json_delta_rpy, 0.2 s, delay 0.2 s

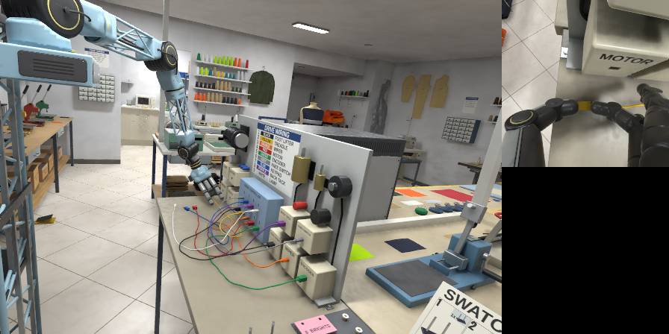R 696 422 25, 47 -11 -88, 0 -99 12, 18, tips 0 -23 158, 30 98 175, 0 19 160, -30 102 172. Base. Camera 230 -982 565, 43 87 -24, 90 -41 11

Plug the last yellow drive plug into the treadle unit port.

{"arm": {"grip": 0.02, "index": {"index_x": 0.0, "index_y": 1.1, "index_z": -0.9}, "ring": {"ring_x": 0.0, "ring_y": 1.5, "ring_z": -1.5}}}
